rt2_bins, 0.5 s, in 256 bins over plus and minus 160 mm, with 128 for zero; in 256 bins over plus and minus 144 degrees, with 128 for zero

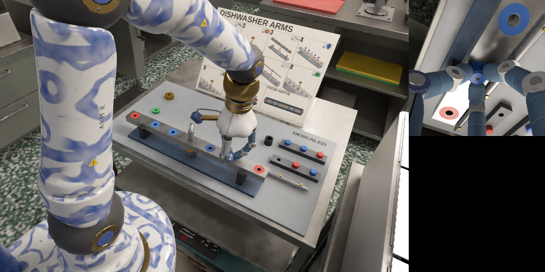R 400 -98 95, 0 -1 -100, 100 0 0, 11, tips 0 -13 145, 12 8 146, -11 6 145. Base. Camera -49 -270 598, 64 36 -68, 51 -86 3

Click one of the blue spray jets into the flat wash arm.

0 130 127 133 128 128 128 226 128 105 141 154 145 149 101 144 149 128 128 128
